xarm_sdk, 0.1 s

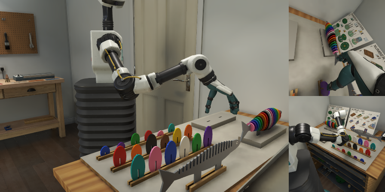R 512 -513 172, 0 0 -100, 100 -4 0, 91, tips 15 -6 124, 21 99 126, 4 100 125, -12 100 122, -28 100 105. Base. Camera 170 -1412 439, 3 98 -22, 100 -3 -1
arm.set_servo_cartesian([512.2, -513.2, 171.8, -179.8, -0.2, 87.7])
arm.set_gripper_position(807)
arm.move_thumb(15.1, -6.4, 124.2)
arm.move_index(21.0, 99.2, 125.5)
arm.move_middle(4.0, 100.2, 125.3)
arm.move_ring(-12.5, 100.3, 121.7)
arm.move_little(-28.2, 100.2, 104.6)
base.move(0.0, 0.0, 0.0)

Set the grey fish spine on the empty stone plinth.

arm.set_servo_cartesian([490.8, -559.8, 180.7, -179.1, -0.2, 80.2])
arm.set_gripper_position(629)
arm.move_thumb(15.1, 6.6, 124.2)
arm.move_index(21.0, 87.2, 125.5)
arm.move_middle(4.0, 88.2, 125.3)
arm.move_ring(-12.5, 88.3, 121.7)
arm.move_little(-27.2, 90.1, 108.6)
